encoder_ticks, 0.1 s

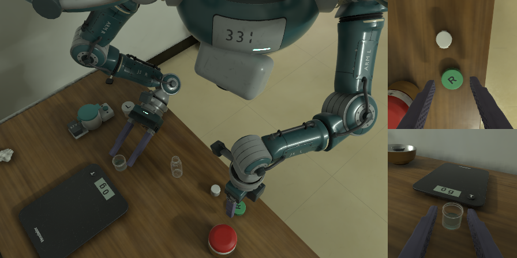R joints 2 45 -96 102 -58 -106 -47, 197 -281 33, 84 -44 -31, -46 -89 0, 46. L joints 41 9 -66 86 41 -96 115, 299 21 36, 0 0 -100, -78 62 0, 54. Torso joints 563. Camera 606 -47 791, -56 -6 -83, -9 100 -2
2071,2565,952,3214,1383,847,1515,46,2517,2149,1295,3029,2512,951,3360,54,563

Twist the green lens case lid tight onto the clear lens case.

2049,2546,999,3149,1381,901,1536,46,2503,2146,1284,2996,2497,989,3348,54,562
